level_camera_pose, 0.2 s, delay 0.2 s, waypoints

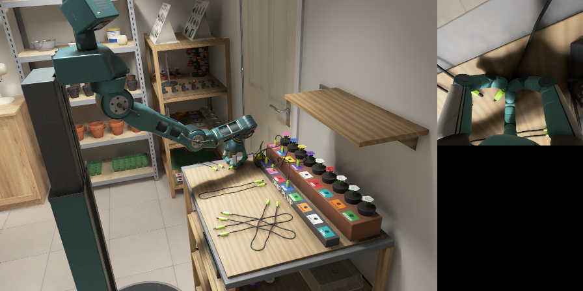R 36 799 1443, 0 100 0, 81 0 -59, 3, tips 0 -14 135, 4 2 134, -9 5 135. Base. Camera 808, -2 43 90, 100 5 0
R509700611500600500581500441003t500500500i500500500m500500500 B500500500

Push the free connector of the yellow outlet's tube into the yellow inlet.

R510694611500600500580500440000t500503499i497498499m503498499
